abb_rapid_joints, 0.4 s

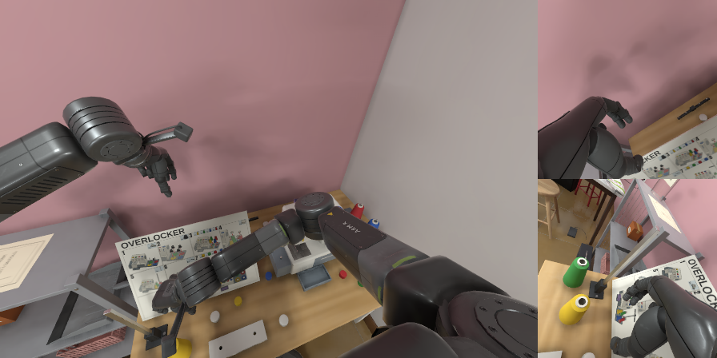R joints 65 7 -100 105 -144 58 -132, 296 156 185, 0 0 -100, 46 89 0, 60, tips 15 9 124, 24 84 126, 6 84 126, -10 40 66, -21 39 60. L joints 91 34 -72 108 61 -96 68, 491 102 468, 0 0 -100, -100 0 0, 52, tips 15 -13 124, 24 -81 126, 6 -81 125, -10 -40 66, -21 -39 59. Torso joints 397. Base. Camera 73 -27 779, 72 -26 -64, -33 -94 0
T_ROB_R: MoveAbsJ [64.9,6.6,-99.9,105.4,-144.5,58.1,-131.7], vmax, fine, tool0;
T_ROB_R: g_MoveTo 60.0;
T_ROB_R: Set_thumb [14.9,9.4,124.4];
T_ROB_R: Set_index [23.8,84.3,125.8];
T_ROB_R: Set_middle [6.1,84.5,125.8];
T_ROB_R: Set_ring [-9.7,40.4,65.8];
T_ROB_R: Set_little [-20.9,39.2,59.7];
T_ROB_L: MoveAbsJ [91.1,33.5,-71.6,107.7,61.2,-95.8,67.8], vmax, fine, tool0;
T_ROB_L: g_MoveTo 52.1;
T_ROB_L: Set_thumb [15.2,-13.5,124.3];
T_ROB_L: Set_index [24.0,-80.7,125.8];
T_ROB_L: Set_middle [6.2,-80.5,125.2];
T_ROB_L: Set_ring [-10.2,-39.8,65.8];
T_ROB_L: Set_little [-21.3,-39.0,59.3];
Set_torso [396.7];
Set_base [0.0,0.0,0.0];

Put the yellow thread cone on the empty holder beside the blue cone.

T_ROB_R: MoveAbsJ [60.2,-0.7,-104.7,99.1,-146.3,52.4,-137.8], vmax, fine, tool0;
T_ROB_R: g_MoveTo 60.7;
T_ROB_R: Set_thumb [14.9,9.5,124.4];
T_ROB_R: Set_index [23.8,84.5,125.8];
T_ROB_R: Set_middle [6.1,84.7,125.8];
T_ROB_R: Set_ring [-9.7,40.4,65.1];
T_ROB_R: Set_little [-20.6,39.2,59.9];
T_ROB_L: MoveAbsJ [91.1,33.5,-71.6,107.6,61.2,-95.7,67.8], vmax, fine, tool0;
T_ROB_L: g_MoveTo 52.5;
T_ROB_L: Set_thumb [15.2,-13.6,124.4];
T_ROB_L: Set_index [24.0,-81.2,125.7];
T_ROB_L: Set_middle [6.2,-80.6,125.1];
T_ROB_L: Set_ring [-10.2,-39.9,65.9];
T_ROB_L: Set_little [-21.0,-39.1,59.3];
Set_base [-0.1,0.1,0.0];
